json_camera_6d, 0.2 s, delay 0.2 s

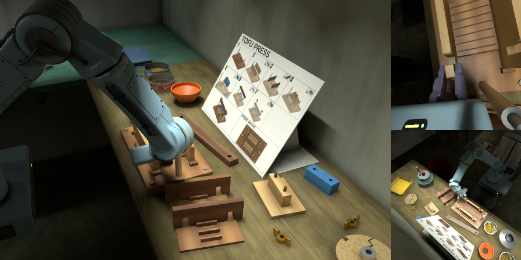R -105 72 992, -26 28 92, 92 -21 33, 16. Camera 669, 0 -84 -54
{"arm": {"position": [-0.105, 0.072, 0.992], "rotation": [-0.282, -0.938, 0.202, 0.922, -0.207, 0.327], "gripper": 0.016}}

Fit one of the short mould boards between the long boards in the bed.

{"arm": {"position": [-0.101, 0.042, 0.970], "rotation": [-0.260, -0.943, 0.207, 0.934, -0.191, 0.302], "gripper": 0.024}}
